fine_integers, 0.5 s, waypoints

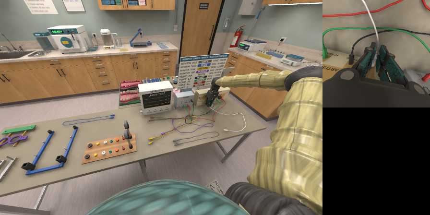R 761 -672 856, 2 -1 -100, 3 100 0, 11. Base. Head -16 42. Camera 131 -22 1515, 72 -21 -67, -28 -96 0
76062,-67237,85584,433,31183,-82,1125,0,0,0,-2801,7316

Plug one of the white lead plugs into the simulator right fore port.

77492,-67486,85411,456,31059,-5,606,-8,0,-5,-2783,7311
